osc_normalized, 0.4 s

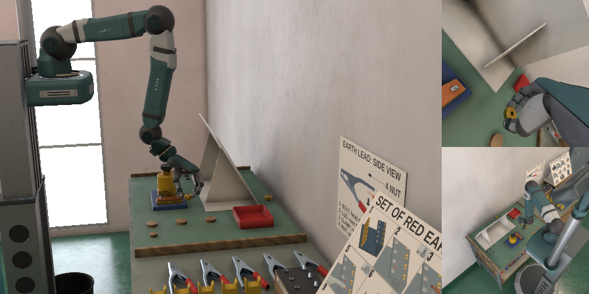R 444 -145 93, -1 -25 -97, 100 -4 0, 21, tips 16 28 124, 24 64 125, 6 63 125. Base. Camera 237 -1801 685, 18 95 -25, 98 -19 -1

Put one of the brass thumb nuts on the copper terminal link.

[-0.123, 0.502, 0.025, 0.001, -0.007, 0.309, 0.87, 0.000, 0.000, 0.000, 0.000, 0.000, 0.000, 0.000, 0.000, 0.000, 0.000, 0.000, 0.000]
